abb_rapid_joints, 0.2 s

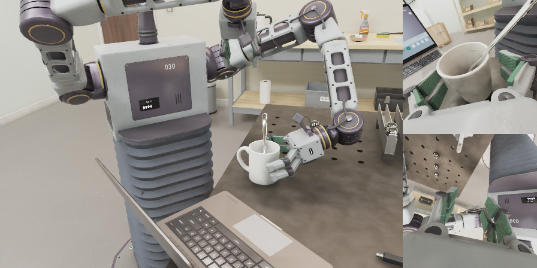R joints 131 10 -101 80 -15 86 -77, 375 155 1260, -48 34 -81, -57 -82 0, 60. L joints -51 134 24 100 14 70 -123, 489 154 1003, -31 -88 -34, -94 34 0, 112. Torso joints 300. Camera 1126 -272 1437, -84 34 -42, 40 92 -6
T_ROB_R: MoveAbsJ [130.6,9.7,-100.6,80.5,-15.4,85.7,-77.0], vmax, fine, tool0;
T_ROB_R: g_MoveTo 60.5;
T_ROB_L: MoveAbsJ [-51.1,134.1,24.5,100.1,14.2,69.6,-122.6], vmax, fine, tool0;
T_ROB_L: g_MoveTo 111.9;
Set_torso [299.6];

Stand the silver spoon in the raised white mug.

T_ROB_L: MoveAbsJ [-49.8,133.7,22.8,97.6,13.9,73.1,-122.4], vmax, fine, tool0;
